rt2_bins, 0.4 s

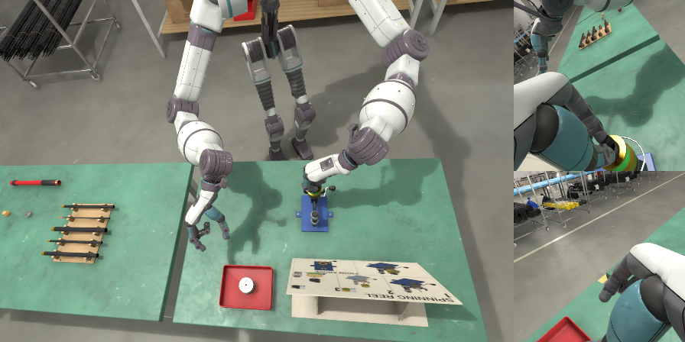R 777 -545 205, 65 4 -76, 7 -100 0, 39, tips 22 17 153, 22 99 155, 9 55 92. L 720 -157 175, -3 -10 -99, 18 98 -11, 3, tips 27 -46 154, 27 -74 156, 6 -64 153. Base. Camera 1130 -372 1098, -51 4 -86, 35 92 -16

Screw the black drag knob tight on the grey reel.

0 128 128 128 128 128 128 170 128 128 128 128 128 128 128 128 128 128 128 130 128 128 128 238 128 131 128 128 125 128 128 126 128 128 128 128
